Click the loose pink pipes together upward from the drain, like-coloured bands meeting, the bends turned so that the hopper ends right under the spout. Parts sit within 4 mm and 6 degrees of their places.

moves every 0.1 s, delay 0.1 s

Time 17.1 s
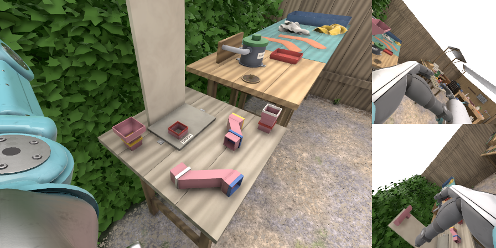C540 R557494260434498575575496566096t515488623i521606624m504606625e601562208 L464471281575501434434503425096t515512623i521394624m504394625e407536328 E551541

hold
B500499502
B501497507
B502495514
B503492521
B504489528
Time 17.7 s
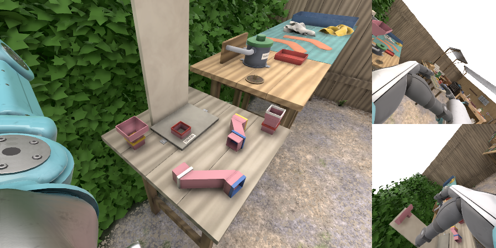C540 R557494260434498575575496566096t515488623i521606624m504606625e601562208 L464471281575501434434503425096t515512623i521394624m504394625e407536328 E551541

B505486534
B506484540
B507481547
B508479553
B509477558
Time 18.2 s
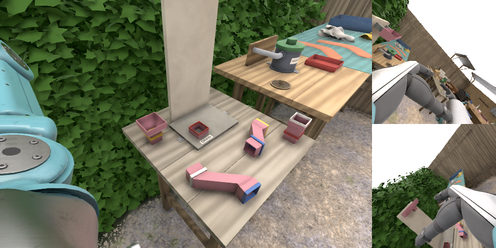C540 R557494260434498575575496566096t515488623i521606624m504606625e601562208 L464471281575501434434503425096t515512623i521394624m504394625e407536328 E551541

B509476562
B510474566
B511472571
B512471574
B513470577
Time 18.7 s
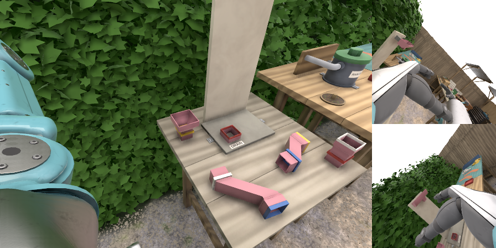C540 R557494260434498575575496566096t515488623i521606624m504606625e601562208 L464471281575501434434503425096t515512623i521394624m504394625e407536328 E551541

B513469579
B513468581
B513468583
B513468584
B514468583
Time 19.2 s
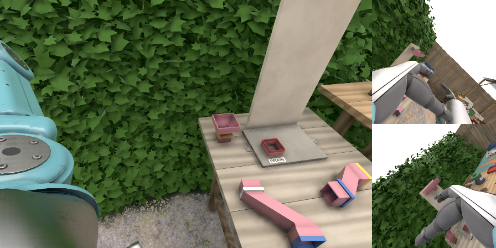C540 R557494260434498575575496566096t515488623i521606624m504606625e601562208 L464471281575501434434503425096t515512623i521394624m504394625e407536328 E551541

B514468582
B513468581
B512469580
B512470577
B512471574
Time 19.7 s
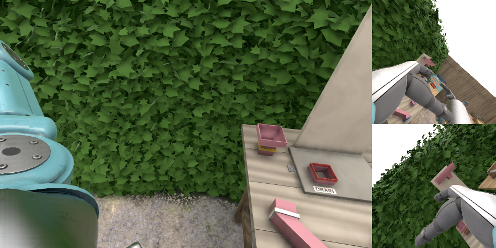C540 R557494260434498575575496566096t515488623i521606624m504606625e600562205 L464471281575501434434503425096t515512623i521394624m504394625e409536331 E551541

B511472571
B511474567
B510476563
B509478558
B508479552
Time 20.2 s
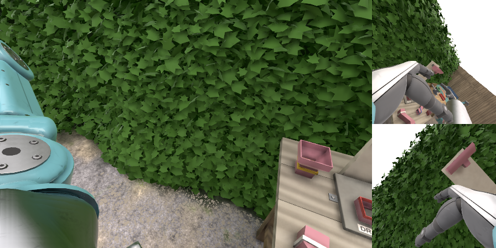C540 R557494261434498575575496566096t515488623i521606624m504606625e600562206 L464471281575501434434503425096t515512623i521394624m504394625e408536330 E551541

B507481547
B506484541
B505487535
B504489528
B503491521
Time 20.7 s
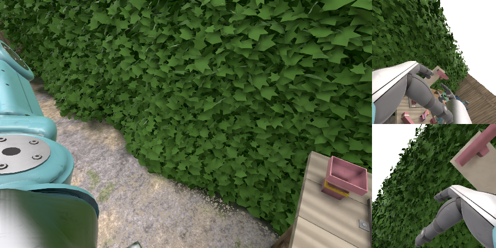C540 R557494260434498575575496566096t515488623i521606624m504606625e601562207 L464471281575501434434503425096t515512623i521394624m504394625e407536329 E551541

B502494514
B501497508
hold
hold
hold
E494499
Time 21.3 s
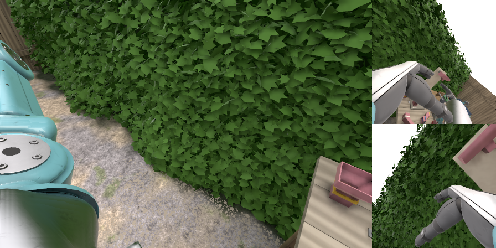C540 R557494260434498575575496566096t515488623i521606624m504606625e601562208 L464471281575501434434503425096t515512623i521394624m504394625e407536328 E551541

E475498
E447495
E416493
E387490
E364488
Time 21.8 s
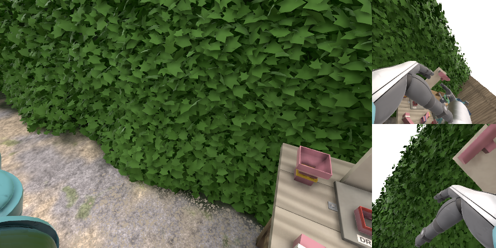C539 R544494277414498551551496586096t515488623i521606624m504606625e602562240 L450472268592501461461503408096t515512623i521394624m504394625e380537294 E533539

E348486
E342486
E344486
E355487
E374489
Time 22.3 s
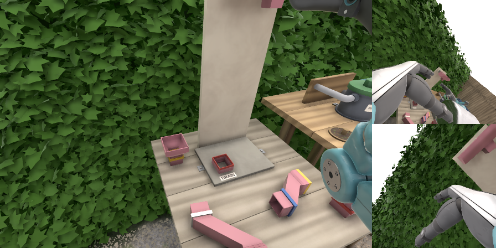C535 R499496294402498479479496598096t515488623i521606624m504606625e566564307 L436473223594501534534503406096t515512623i521394624m504394625e367538195 E489535

E400491
E432494
hold
hold
hold
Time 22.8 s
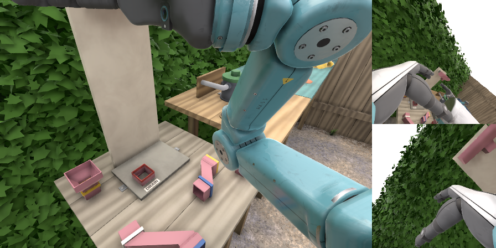C533 R470497287421498439439496579096t515488623i521606624m504606625e525565328 L444474196570501571571503430096t515512623i521394624m504394625e394539141 E464533

hold
hold
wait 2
R507508507503500496500t500505501i500495501m500495500
R513517514507500493500t500510501i500490501m500490500
R519523519510499490500t500516504i500489503m500493501
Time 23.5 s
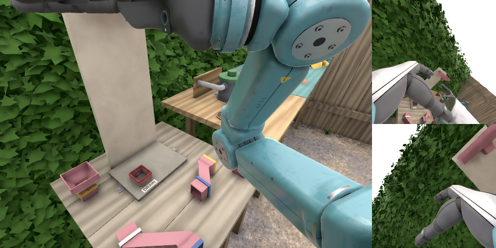C532 R471499289421503438438496578096t515491624i521602625m504603625e526565329 L444474195569501572572503431096t515512623i521394624m504394625e395539140 E463533

R521526521512499488500t500502500i500499500m500499500
R522527522513499486500t500501500i500500499m500500499e530507503
R522527523513499486500t501522500i499486501m500491500e530505502
R522527522514499486500t502548495i499470500m500482499e540501502
R521527522514499486500t500493498i500503499m500499500e542499501
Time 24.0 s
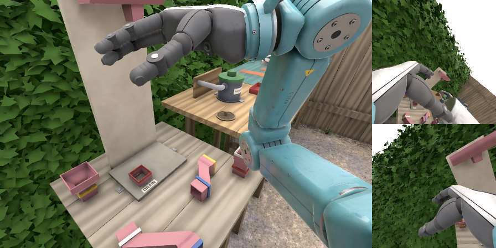C532 R482514301427534441435492576065t516511627i521588627m504594625e542569331 L444474195569501572572503431096t515512623i521394624m504394625e395539140 E463533

R520526521513499486500t499477498m500506500e539497499
R519525520513500486500t499471499e540495497
R519525519514500485500e540492495
R519524518514499485500e539490494
R518524519513499486500e537490492
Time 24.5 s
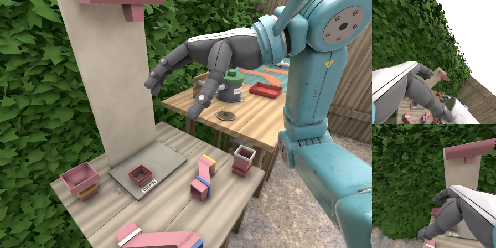C532 R493530312440565453432490573082t515498625i521596625m504596625e564568331 L444474195570501572572503430096t515512623i521394624m504394625e394539140 E463533

R517524519513499486500e536489491
R517524518514499486500e529491491
R517524517514500486500e521494492
R516524517514500486500e524491490
R517524517513499486500e525491489
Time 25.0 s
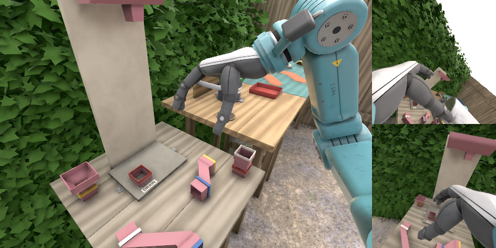C532 R503543323460587472429490569083t515498625i521596625m504596625e580564326 L444474195569501572572503431096t515512623i521394624m504394625e395539140 E463533

R517524517513499486500e521493490
R517525518514500486500e517497490
R517525518514500486500e515500490
R517525517514499486500e513501490
R517526517513499486500e512503490
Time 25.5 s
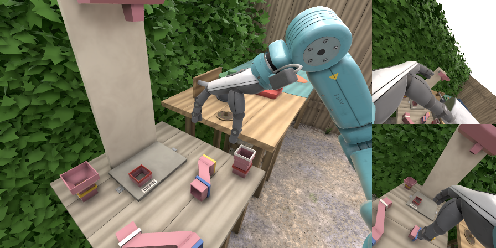C532 R513557333484599495425491566083t515498625i521596625m504596625e591561321 L444474195569501572572503431096t515512623i521394624m504394625e395539140 E463533

R518527518513500486500e512504489
R519527519514500486500e516500486
R519528519514499486500e515501485
R518529519514499486500e510510487
R519530520513500486500e509513486
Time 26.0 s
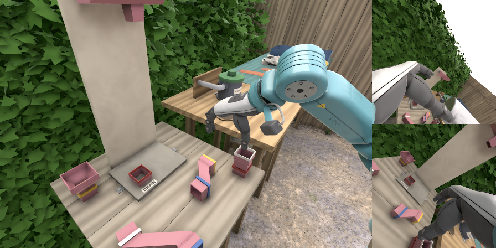C532 R523571344509597521423494563083t515498625i521596625m504596625e599563315 L444474195569501572572503431096t515512623i521394624m504394625e395539140 E463533

R520531521513500486500e511510484
R521532521514499486500e515504481
R522534521514499486500e516501480
R522534522513500486500e515495483
R521534522510500489500e514494485
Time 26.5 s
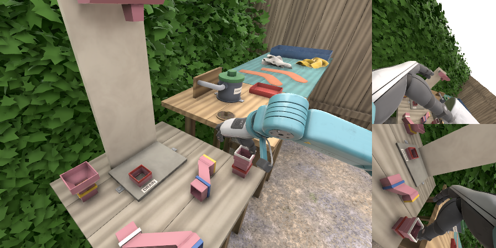C532 R535588357532584544421498561083t515498625i521596625m504596625e606567306 L444474195570501572572503431096t515512623i521394624m504394625e395539140 E463533

R519532520506499493500e511495487
R515526517503500497500e508496491
R510519513e505495495
R505511507e502497498
R502504502e501498499
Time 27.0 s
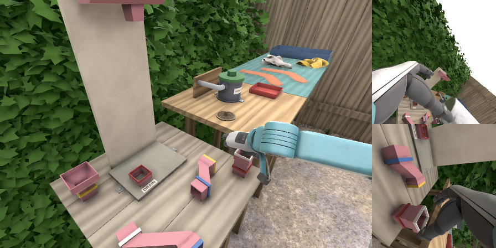C532 R543601366539577551421500561083t515498625i521596625m504596625e611564300 L444474195569501572572503431096t515512623i521394624m504394625e395539140 E463533

hold
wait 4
R499500500
hold
hold
hold
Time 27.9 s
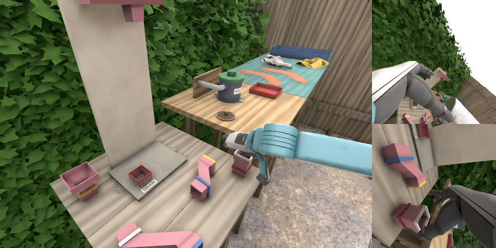C532 R543602366539577551421500561083t515498625i521596625m504596625e611563300 L444474196569501572572503431096t515512623i521394624m504394625e394539140 E463533

R504506504t500504500i500495500m500495500e502497499
R508513509e503495498
R511519511500499499500t500504500i500495500m500495500e503498496
R511519512t500504500i500495500m500495500
R510517511t500504500i500495500m500495500
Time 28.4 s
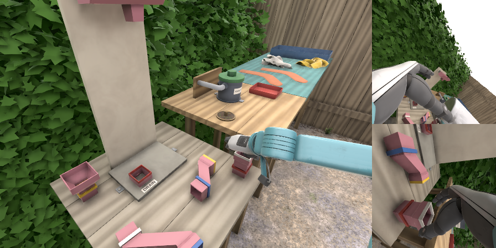C532 R546608370539577551420500560073t515502625i521590625m504590625e612562300 L444474196569501572572503431096t515512623i521394624m504394625e395539140 E463533

R507513509t500504500i500495500m500495500
R504507504t500504500i500495500m500495500
Rt500504500i500495500m500495500
Rt500504500i500495500m500495500
R500500500t500504500i500495500m500495500
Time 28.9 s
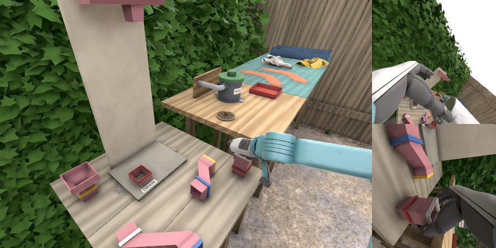C532 R549612373539577551420500560059t515508625i521582625m504582625e612563299 L444474196570501572572503431096t515512623i521394624m504394625e394539140 E463533

Rt500504500i500495500m500495500
Rt500499500i501500500m500499500
Rt501523497i500487498m500493498
Rt504545487i499472493m500486496
Rt506559475i499462487m500479493
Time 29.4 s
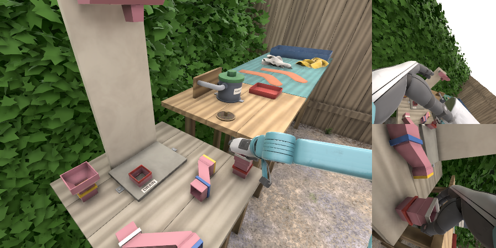C532 R549612373539577551420500560052t515512624i521579625m504579625e612563299 L444474196569501572572503431096t515512623i521394624m504394625e394539140 E463533

Rt506557476
R500498500t506558474i498459485m501476492
R500490500
R499481499499501502500t507558473
R497480496497506507500
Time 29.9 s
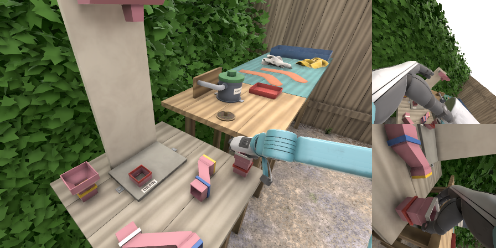C532 R549609373539577551420500560051t515513625i522578625m505579625e612563299 L444474196569501572572503431096t515512623i521394624m504394625e394539140 E463533

R494485494495511512500
R493488493492515516500
R492489491491517518500
R492489490491518518500
R492489490491518519500
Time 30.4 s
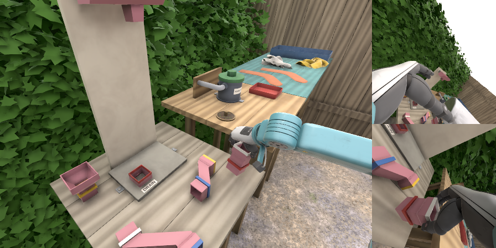C532 R545602368527591532438491578051t515513624i522578625m505579625e611564299 L444474196569501572572503431096t515512623i521394624m504394625e394539140 E463533

R493490491490518519500
R493490491490518519500
R493490491491518519500
R493491491491518518500
R492492491490518518500
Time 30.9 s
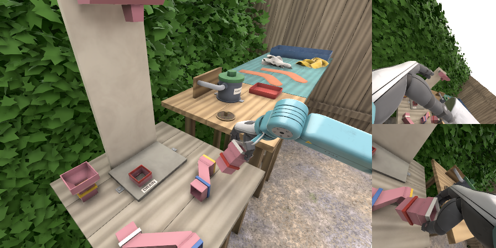C532 R540597362500600510471491595051t515513624i522578625m505579625e610567300 L444474196569501572572503431096t515512623i521394624m504394625e394539140 E463533

R492491492490518518500
R492491492490518518500
R491492492490519518500
R491493492489519518500t508558473
R490493493489519517500
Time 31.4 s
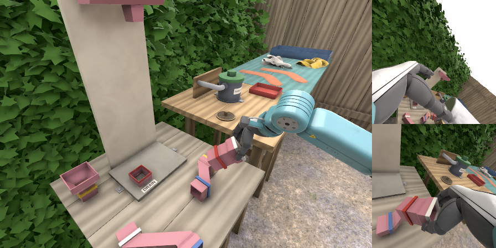C532 R534593357466594495509509599051t515513624i522578625m505579625e608572300 L444474196569501572572503431096t515512623i521394624m504394625e394539140 E463533

R490493493489519517500
R489494493489518517500
R489495494488518517500
R489494495488519516500
R489494495487519516500
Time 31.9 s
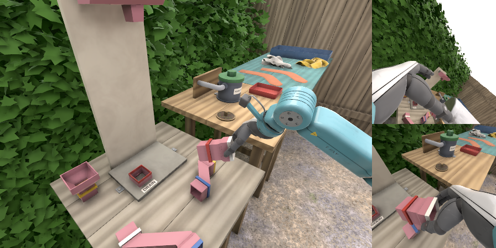C532 R527589353437577493535536586051t516513624i522578625m505579625e605576301 L444474196569501572572503431096t515512623i521394624m504394625e394539140 E463533

R488495495487519516500
R487496496487519516500
R486496496487519515500
R486497496486518515500
R486497497486518515500
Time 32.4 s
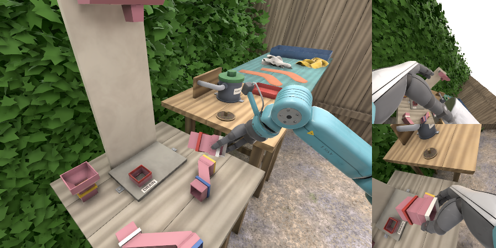C532 R520586351419558501546563562051t516513624i522578625m505579625e602579302 L444474196569501572572503431096t515512623i521394624m504394625e394539140 E463533

R485497497486519515500
R484497497485519514500
R484497498484518514500
R484498499484518514500
R483499499484518514500
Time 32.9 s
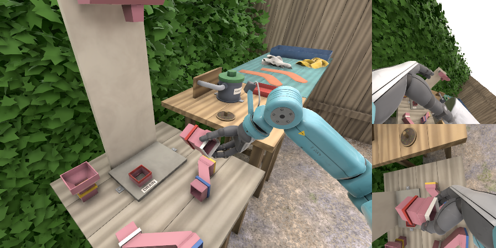C532 R512583350409538518541588525050t516513624i522578625m505579625e597583305 L444474196569501572572503431096t515512623i521394624m504394625e394539140 E463533

R483499499484518513500
R482499500483517513500
R481499500482517513500
R480499500482517512500
R480500501482517511500
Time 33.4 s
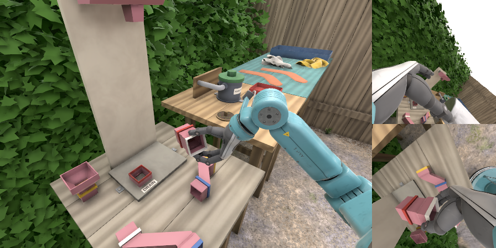C532 R502583351411525537521597485050t516513624i522578625m505579625e589588308 L444474196569501572572503431096t515512623i521394624m504394625e394539140 E463533

R479500502481517511500
R478501502480516511500
R478501502479516510500
R477502502479515510500
R476502503479515509500
